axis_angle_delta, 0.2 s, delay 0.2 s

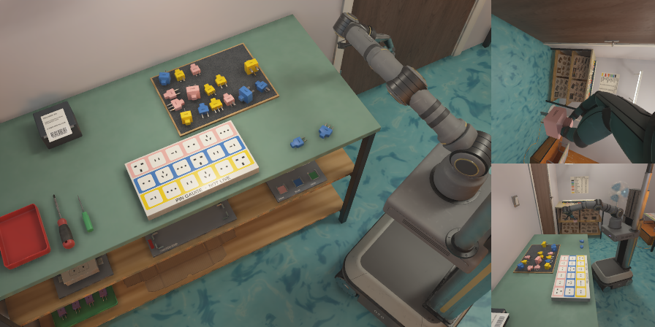R 461 -202 148, -72 1 -69, -1 -100 -1, 2, tips 13 28 104, 13 52 105, 5 34 53. Base. Camera -32 946 1415, 38 -36 -85, -72 -70 -3

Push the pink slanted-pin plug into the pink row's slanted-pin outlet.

position: 0.0 0.0 0.0; rotation: -0.94 0.33 0.10 0.1; gripper: 0.0; thumb: 0.4 2.8 -1.4; index: 0.6 -2.9 -1.5; middle: 0.0 0.0 0.0
base: 2.6 8.6 -2.1
